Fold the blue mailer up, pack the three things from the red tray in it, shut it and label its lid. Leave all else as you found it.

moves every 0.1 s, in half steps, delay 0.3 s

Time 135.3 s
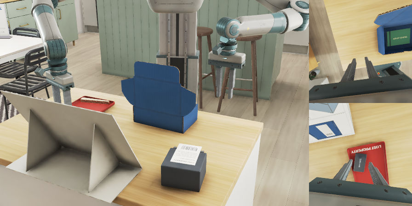C524 R404659573500600501430499572064e382550643 L563637573500600500412500548034e638566613

hold
R501504502498500501484
hold
hold
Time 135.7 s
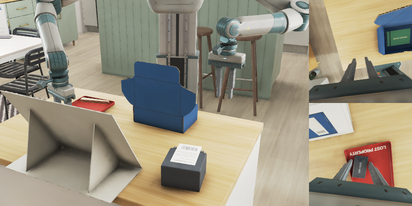C524 R404667573500600501430499572064e383553642 L563637573500600500412500548034e639567613

hold
R501496502
R503482503500500500490
R505462509
R514436525
R525416544500496500500
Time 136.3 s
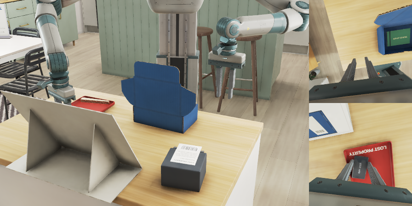C524 R404667573500600500430500572055e383554643 L563637573500600500412500548034e638567613

R540410566499478503500
R555412584500456504500e457444540
R567424598500434506500e467452532
R579436605502420510500e475456524
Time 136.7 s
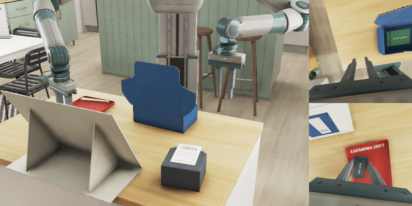C524 R406660576499600500430500571055e380549645 L563637573500600500412500548034e638567613

R586450608502410510500e486470514
R594456606501406513500e494476502
R602464600501404513500e506486487
R610468593501406513500e521490466
